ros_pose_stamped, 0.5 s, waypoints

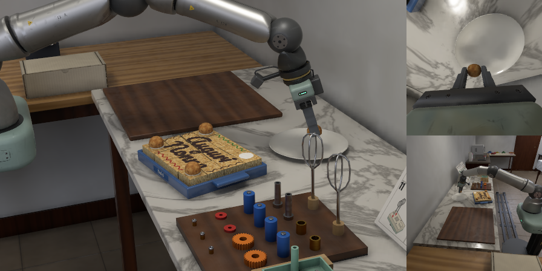R 741 -309 868, 28 -9 -96, 32 95 0, 33. Base. Camera 112 -1574 1441, 26 89 -38, 95 -30 -5
pose: {position: {x: 0.7411, y: -0.3095, z: 0.8680}, orientation: {x: 0.161, y: 0.976, z: -0.023, w: 0.145}}
gripper: {position: 0.0330}
base: {forward: 0.0000, left: 0.0000, turn_left: 0.000}

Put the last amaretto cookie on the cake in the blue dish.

pose: {position: {x: 0.6166, y: -0.3290, z: 0.8823}, orientation: {x: 0.052, y: 0.988, z: -0.006, w: 0.148}}
gripper: {position: 0.0319}
base: {forward: 0.0000, left: -0.0004, turn_left: 0.000}
